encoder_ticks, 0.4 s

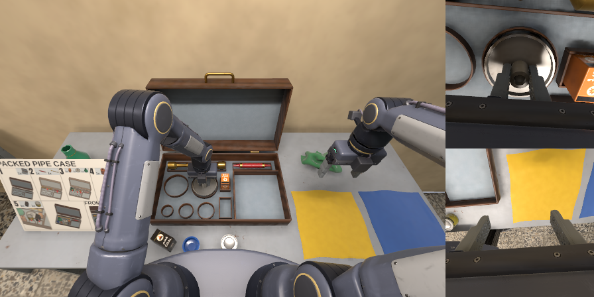R joints 1 1 -11 111 -21 64 -4, 352 -334 302, 0 0 -100, 0 -100 0, 87. L joints -23 60 -14 98 -16 29 30, 463 77 42, 0 0 -100, -1 -100 0, 24. Torso joints 593. Base. Head 0 52. Camera 48 -1 800, 62 0 -78, 0 -100 0
2062,2064,1922,3316,1805,2778,2008,87,1789,2735,1894,3164,1863,2373,2384,24,593,0,0,2048,2048,2635

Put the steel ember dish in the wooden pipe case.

2062,2064,1922,3316,1806,2778,2008,87,1792,2752,1893,3159,1862,2361,2386,19,593,0,0,2048,2048,2636
